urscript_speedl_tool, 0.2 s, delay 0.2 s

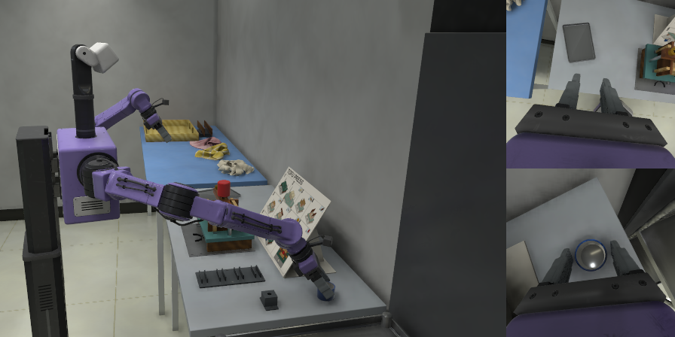R 244 711 1228, 60 80 0, 0 0 -100, 70. L -364 441 1995, 56 82 13, 23 0 -97, 38. Base. Camera 1526, 1 27 96, 100 -3 0

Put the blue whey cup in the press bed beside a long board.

speedl(in_tool([0.015, -0.001, -0.019, 0.00, 0.00, 0.00]), a=5) # right
rq_move(122) # right
speedl(in_tool([0.000, 0.000, 0.000, 0.00, 0.00, 0.00]), a=5) # left
rq_move(151) # left
set_base([0.000, 0.000, 0.00])
